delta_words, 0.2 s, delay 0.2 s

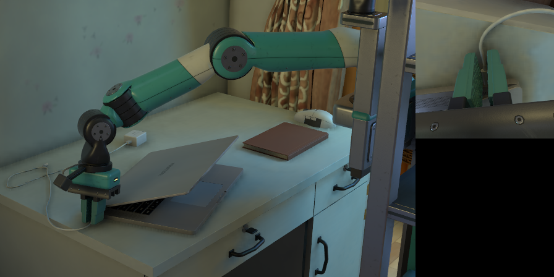R -231 673 1295, -6 99 -15, -94 -1 33, 10. Camera 690, 1 36 93, 100 -1 0

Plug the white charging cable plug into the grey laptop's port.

R right 4 down 5 away 10 tipaway 1 tipright 1 close 5
